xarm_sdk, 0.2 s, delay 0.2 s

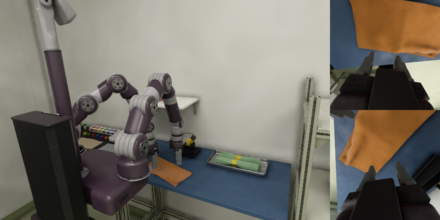R 455 -166 881, 0 0 -100, 83 55 0, 60. L 356 -47 877, 0 0 -100, -31 -95 0, 60. Base. Camera -502 -695 1480, 82 51 -27, 51 -86 -6
right.set_servo_cartesian([454.8, -166.3, 880.8, 179.9, 0.1, 123.4])
right.set_gripper_position(541)
left.set_servo_cartesian([355.6, -47.3, 877.2, -179.9, 0.1, -17.9])
left.set_gripper_position(544)
base.move(0.0, 0.0, 0.0)

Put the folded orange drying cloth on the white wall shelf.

right.set_servo_cartesian([459.0, -146.2, 872.6, 179.8, 0.1, 141.2])
left.set_servo_cartesian([354.3, -71.4, 869.9, -180.1, 0.0, -14.9])
